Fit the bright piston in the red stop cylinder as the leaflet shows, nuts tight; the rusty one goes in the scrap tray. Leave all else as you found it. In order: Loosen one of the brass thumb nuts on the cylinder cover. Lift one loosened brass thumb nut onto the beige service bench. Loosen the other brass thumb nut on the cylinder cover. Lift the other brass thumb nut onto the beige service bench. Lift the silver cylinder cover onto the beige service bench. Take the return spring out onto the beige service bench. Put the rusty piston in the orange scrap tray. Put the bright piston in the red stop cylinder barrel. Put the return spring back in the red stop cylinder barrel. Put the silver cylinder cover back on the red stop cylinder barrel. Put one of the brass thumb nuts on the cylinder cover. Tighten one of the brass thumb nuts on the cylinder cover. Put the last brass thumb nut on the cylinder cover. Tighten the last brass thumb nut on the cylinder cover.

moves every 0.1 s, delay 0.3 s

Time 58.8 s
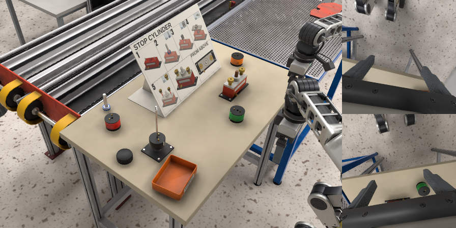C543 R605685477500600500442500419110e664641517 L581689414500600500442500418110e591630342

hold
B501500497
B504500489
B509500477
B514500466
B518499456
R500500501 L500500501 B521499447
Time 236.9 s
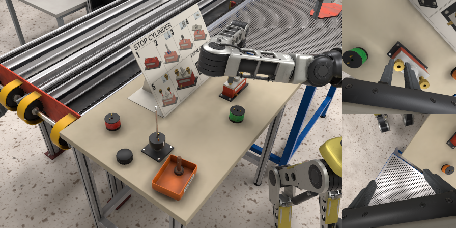C543 R651654549500600500401500484110e721610535 L558704516500600500537500593024e528636452

L500503500500552500500
L500503500500552500500
L500503500500548500500
L500503500500530500500
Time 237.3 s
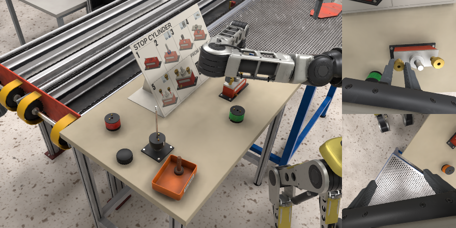C543 R651654549500600500401500484110e721610535 L558704516500600500595500531024e528637452

hold
hold
hold
L500503500500501500510
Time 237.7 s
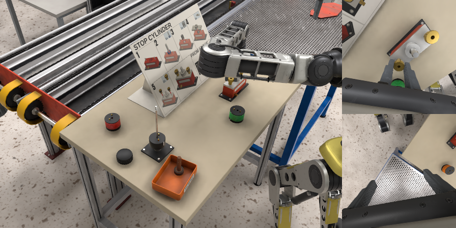C543 R651654549500600500401500484110e721610535 L558704516500600500599500486024e528636452

L500503500500501500508
hold
hold
L500499499500487500500
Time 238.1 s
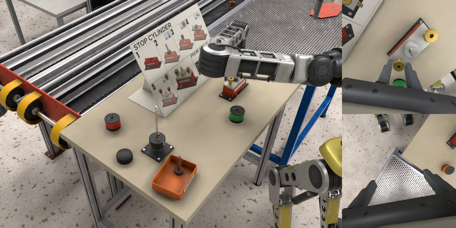C543 R651654549500600500401500484110e721610535 L558705516500600500599500485033e528636452

L500499500500465500500
L500500500500450500500
L500500500500446500500
L500499500500445500500e499503498
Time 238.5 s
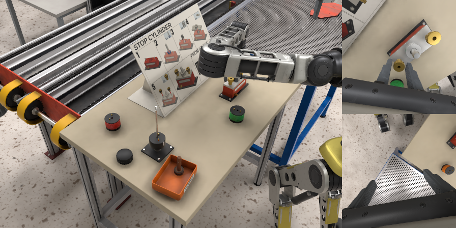C543 R651654549500600500401500484110e721610535 L558705516500600500599500510032e528636452

L500499500500445500500
L499500500500445500500
L499499500500445500500
L500499500500445500500
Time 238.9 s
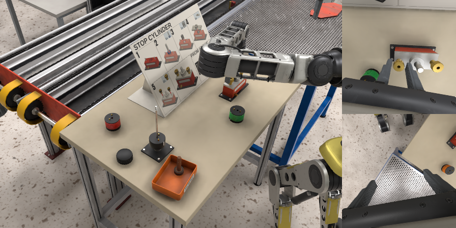C543 R651654549500600500401500484110e721610535 L558704516500600500551500586032e528637452

L500500500500445500500
L500500500500445500500
L500500500500445500500e500503501
L500500500500445500500
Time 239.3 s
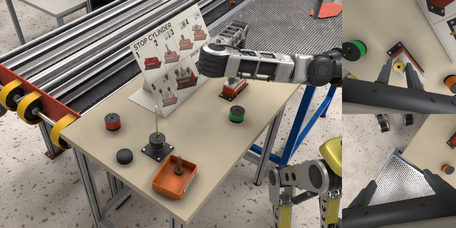C543 R651654549500600500401500484110e721610535 L557704516500600500480500598032e528636451

L500501499500445500500
L500500500500446500500
L500500500500446500500
L500500500500445500500
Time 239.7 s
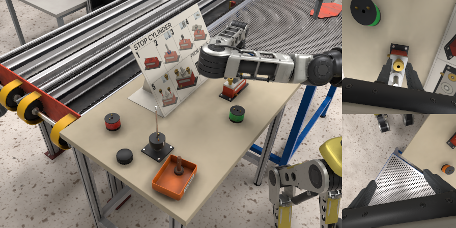C543 R651654549500600500401500484110e721610535 L557704516500600500414500551032e528637451

L500500500500445500500
L500500500500445500500
L500500500500445500500e500503501
L500500500500445500500
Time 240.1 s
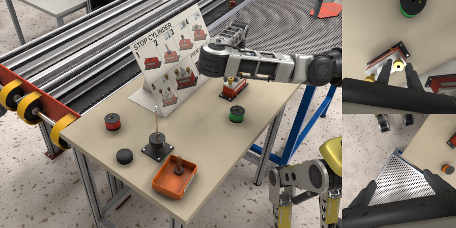C543 R651654549500600500401500484110e721610535 L557704516500600500408500460032e528636452

L500500500500445500500
L500500500501445500500
L500500500500445500500
L500500500500445500500
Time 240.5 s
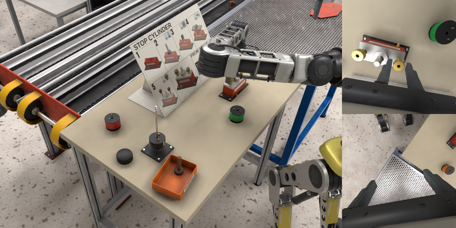C543 R651654549500600500401500484110e721610535 L557704516500600500468500405032e528636452

L500500500500445500500
L501500500500458500500
L500500500500480500500
hold
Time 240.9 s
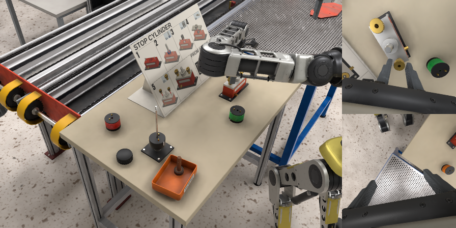C543 R651654549500600500401500484110e721610535 L557704516500600500540500408032e528636452

hold
L500500500500500500468
hold
hold
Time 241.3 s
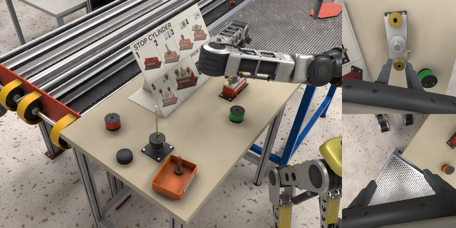C543 R651654549500600500401500484110e721610535 L557704516500600500555500417032e528635452

hold
L500500501500513500500
L500500501500535500500e499504499
L500500501501550500500
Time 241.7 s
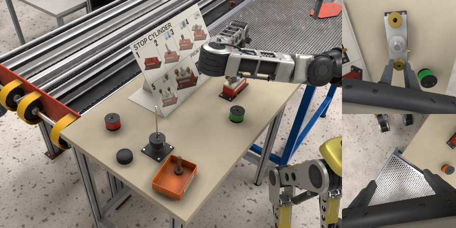C543 R651654549500600500401500484110e721610535 L558704516500600500556499417024e528635452

L500500500500555500500
L500500500500555500500
L500500500500555500500
L500500500500555500500
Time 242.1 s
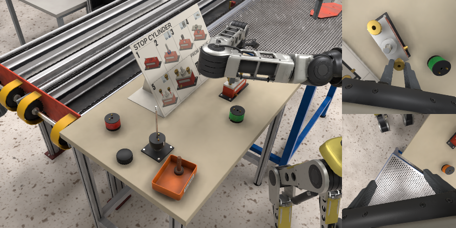C543 R651654549500600500401500484110e721610535 L557704516500600500482500402024e528636452

L500500500500555500500
L500500500500555500500
L500500499500555500500
L500500499500555500500e500502499
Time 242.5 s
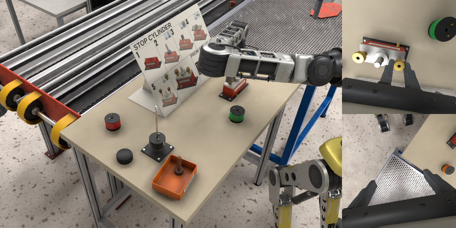C543 R651654549500600500401500484110e721610535 L558704516500600500421500439024e528636452

L500501499499555500500
L499501499499555500500
L499501499500555500500e500504500
L499501499500555500500
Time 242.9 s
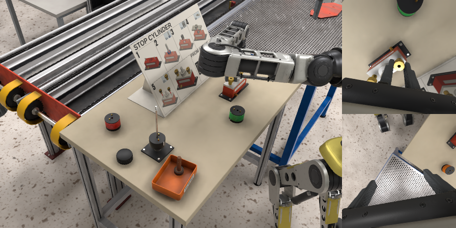C543 R651654549500600500401500484110e721610535 L558704516500600500404500528024e528636452

L499501499499555500500
L499501499499555500500
L499501500500554500500
L498501500500554500500e500503500
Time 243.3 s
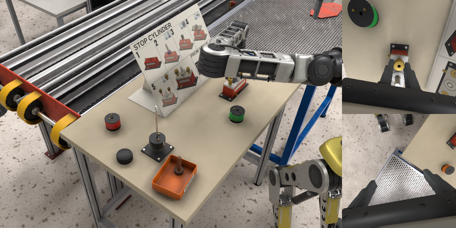C543 R651654549500600500401500484110e721610535 L558704516500600500447500585024e528636452

L498501500500555500500
L498501500500555501500
L498501500500555501500
L498501501500555500500
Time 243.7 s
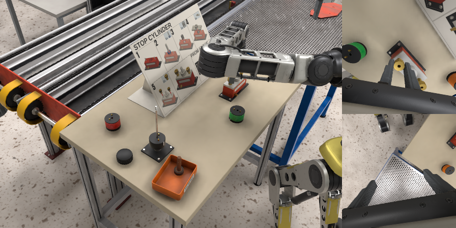C543 R651654549500600500401500484110e721610535 L558704516501600500528500596024e528637451

L499501501500555500500
L499501501500555501500e499504500
L499501501501555500500
L499501501501542500500
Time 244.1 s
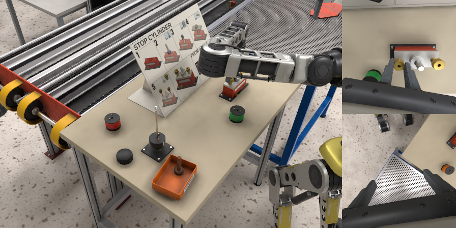C543 R651654549500600500401500484110e721610535 L558704516500600500594500534024e528636452

L499501501500520500500
L499501501500505500500
hold
hold
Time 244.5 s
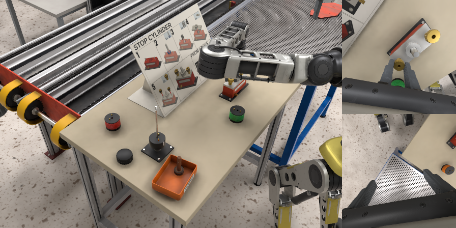C543 R651654549500600500401500484110e721610535 L558704516500600500599500486024e528637451

L500501501501500500510
L500501501501500500508
hold
hold
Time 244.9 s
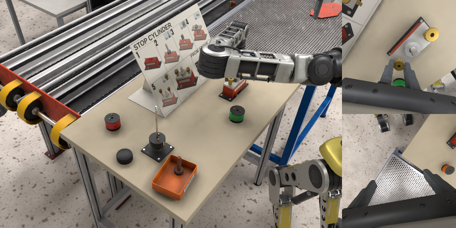C543 R651654549500600500401500484110e721610535 L558704516500600500599500485034e528638451

L500500500500487500500
L499500500500465500500
L499499500500450500500
L500499500500446500500
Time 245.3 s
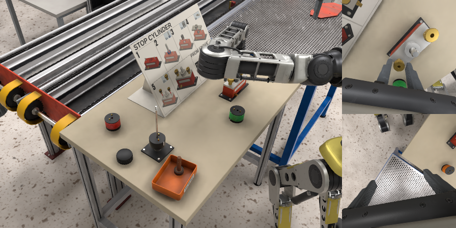C543 R651654549500600500401500484110e721610535 L558705516500600500600500493032e528638451

L500500500500445500500
L500501500499445500500
L500500501500445500500
L501500501500445500500
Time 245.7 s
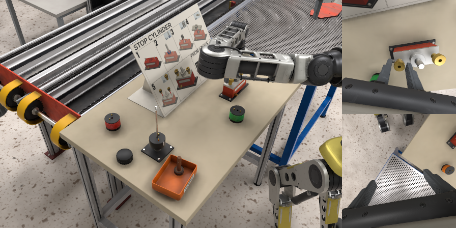C543 R651654549500600500401500484110e721610535 L557704516500600500575499566032e528637451

L501500500500445500500
L500500500500445500500e500502500
L500500500500445500500
L500500499500445500500
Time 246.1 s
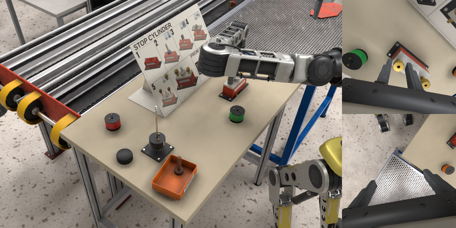C543 R651654549500600500401500484110e721610535 L558705516500600500501500600032e528636452

L500500500500445500500
L500500500500445500500
L500500500500445500500
L500500500500445500500e500502501
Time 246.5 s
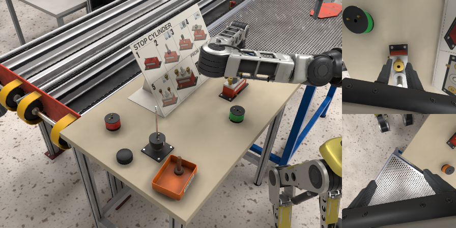C543 R651654549500600500401500484110e721610535 L558705516500600500426500568032e528636452

L500500500500445500500
L500500500500445500500
L500500500500446500500
L500500500500445500500
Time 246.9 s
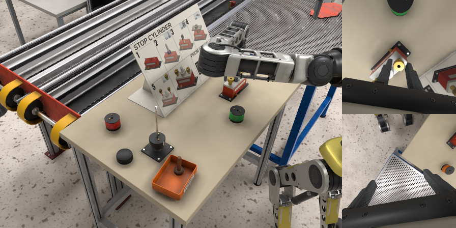C543 R651654549500600500401500484110e721610535 L558705516500600500400500490032e528636452

L500500500500445500500
L500500500500445500500e499503498
L500500500500445500500
L500500500500445500500
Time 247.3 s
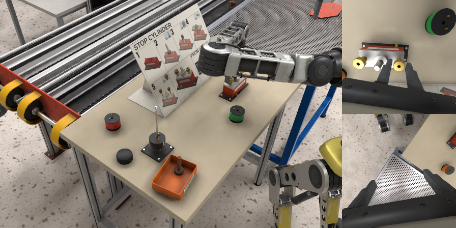C543 R651654549500600500401500484110e721610535 L558705516500600500440500420032e529635452

L500500500501445500500
L500500500500445500500
L500500500500458500500
L500500501500480500500
